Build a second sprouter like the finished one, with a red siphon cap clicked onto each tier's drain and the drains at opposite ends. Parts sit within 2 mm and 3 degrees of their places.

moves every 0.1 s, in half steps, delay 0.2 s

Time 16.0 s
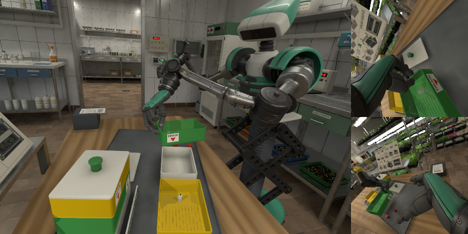C520 R497527485520548415403497475096t515488623i521606624m504606625r487607622l472604602e556552588 L489565396528592472590485541000t515461623i523449626m505449624r490457556l478458551e573535384

L517498462499460498500
L517498462500460500500
L519498462500460500500e497492499
L519500462500460500500e497492499
L519498462499460498500e496494501
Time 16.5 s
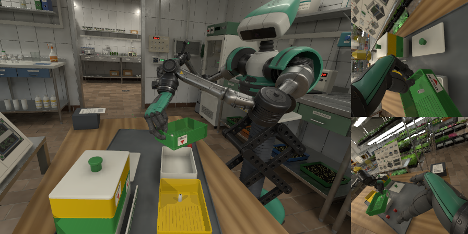C520 R497527485520548415403497475096t515488623i521606624m504606625r487607622l472604602e556552588 L495565385537592486567484573000t515461623i523449626m505449624r490457556l478458551e572534384

L519498462499460498500e496496501
L519498462500460500500m499515491e497490499
L519498462500460500500e499474492
L520498461500460500500e499458485
L520498459500460500500e499456485
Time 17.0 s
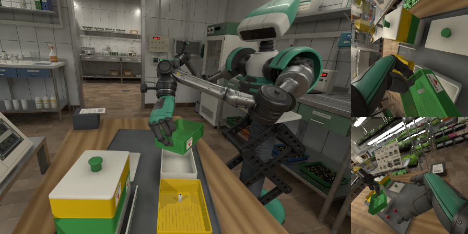C520 R497527485520548415403496475096t515488623i521606624m504606625r487607622l472604602e556552588 L499565376540592500536484592000t515461623i523449625m507449624r490457556l478458551e572531383

L520498459500460500500e499458490
L520500461499460498500e498464494
L519508464500462500500e497476497
L518518466500464500500e498492501
L514520474500472500500e499500503
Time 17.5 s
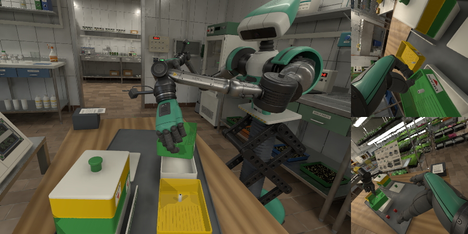C520 R497527485520548415403497475096t515488623i521606624m504606625r487607622l472604602e556552588 L504567366538592514502484599000t515461623i523449625m507449624r490457556l478458551e572522381

L509520484500482500500
L504512492500492500500
L502504499
hold
hold
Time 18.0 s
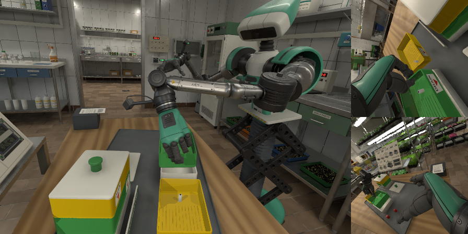C520 R497527485520548415403497475096t515488623i521606624m504606625r487607622l472604602e556552588 L506570363536592518490484598000t515461623i523449625m507449624r490457556l478458551e572523381

L502494499497500499500
L504490499495500498500e501488497
L504484501489502498500e504478494
L509486501487502498500e501476491
L509496501490500497500e505486496
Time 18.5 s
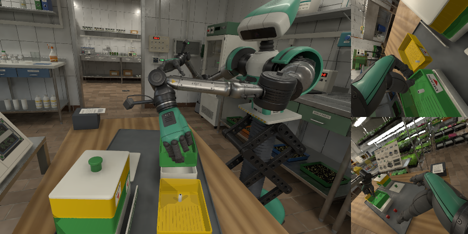C520 R497527485520548415403497475096t515488623i521606624m504606625r487607622l472604602e556552588 L506569363537592514490489599000t515461623i523449625m507449624r490457556l478458551e572521381

L506510498495500498500
L500516500
L500520500
L499514503
L496508506
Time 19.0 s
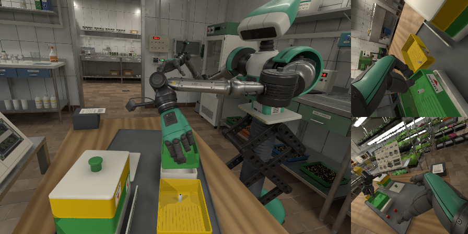C520 R497527485520548415403497475096t515488623i521606624m504606625r487607622l472604602e556552588 L508571363539592509491494599000t515461623i523449625m507449624r490457556l478458551e572520380

L494504506501500502500
L496504506502500506500
L501510502505500509500
L506514498508500512500
L507512495508500510500
